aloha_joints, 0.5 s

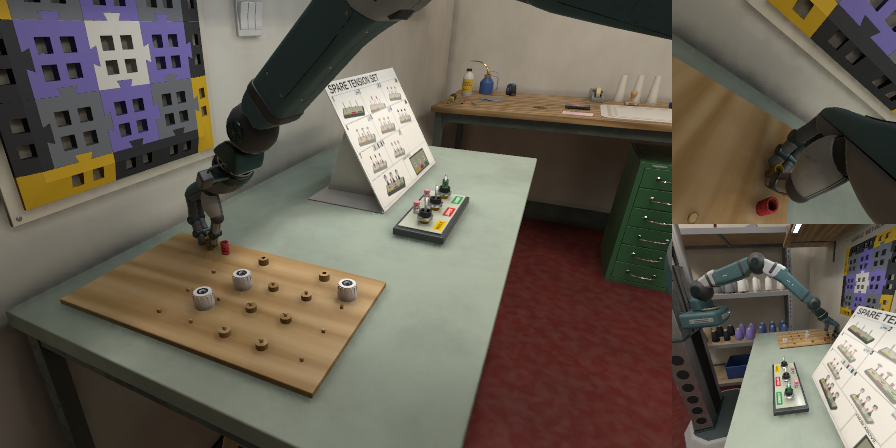R joints 14 65 68 11 5, 767 -160 32, 1 5 -100, 95 -31 0, 5, tips 15 35 124, 24 55 126, 6 55 126. Torso joints 655. Base. Camera 316 395 375, 32 -85 -42, -93 -36 0
[0.248, 1.127, 1.179, 0.191, 0.086, 0.05, 0.015, 0.035, 0.124, 0.024, 0.055, 0.126, 0.006, 0.055, 0.126, 0.655, 0.000, 0.000, 0.000]

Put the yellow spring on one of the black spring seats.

[0.259, 0.989, 1.264, 0.244, 0.084, 0.00, 0.016, 0.041, 0.122, 0.023, 0.051, 0.124, 0.006, 0.052, 0.125, 0.655, 0.000, 0.000, 0.000]
